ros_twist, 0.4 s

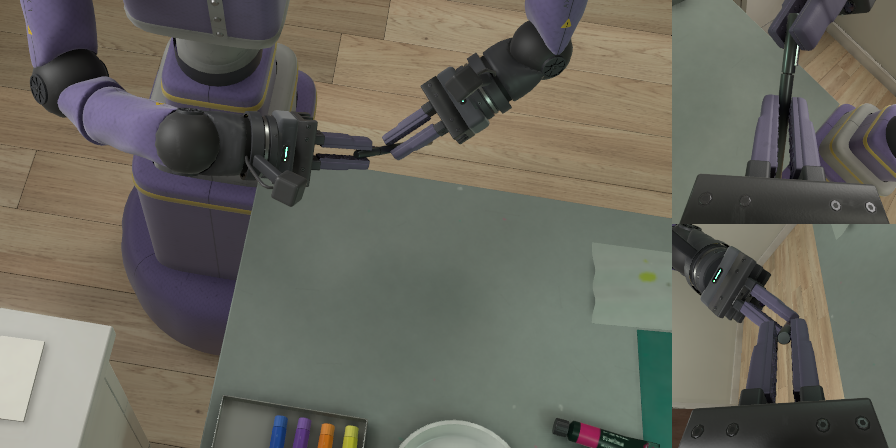R 267 219 183, -25 94 -24, 71 0 -71, 10. L 233 260 159, 50 -73 -46, -77 -62 14, 8. Camera 790 234 1076, -44 -3 -90, -16 99 5

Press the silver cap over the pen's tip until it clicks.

right_twist: {linear: {x: -0.009, y: 0.008, z: -0.008}, angular: {x: 0.00, y: 0.00, z: 0.00}}
right_gripper: {position: 0.000}
left_twist: {linear: {x: 0.000, y: 0.000, z: 0.000}, angular: {x: 0.00, y: 0.00, z: 0.00}}
left_gripper: {position: 0.000}
